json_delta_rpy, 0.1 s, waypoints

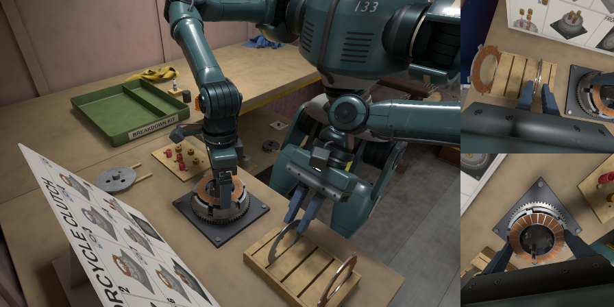R 472 -7 68, 1 -1 -100, -50 -87 1, 99. L 451 184 97, 51 -1 -86, -1 -100 0, 18. Base. Camera 784 379 515, -54 -61 -58, -74 67 -1

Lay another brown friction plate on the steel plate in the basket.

{"right": {"position": {"x": 0.3, "y": -0.1, "z": 0.9}, "grip": 1.00}, "left": {"position": {"x": -0.2, "y": -0.1, "z": 0.2}, "rotation": {"roll": 0.5, "pitch": -0.1, "yaw": 0.0}, "grip": 0.00}, "base": {"forward": 0.6, "left": -0.5, "turn_left": 0.0}}
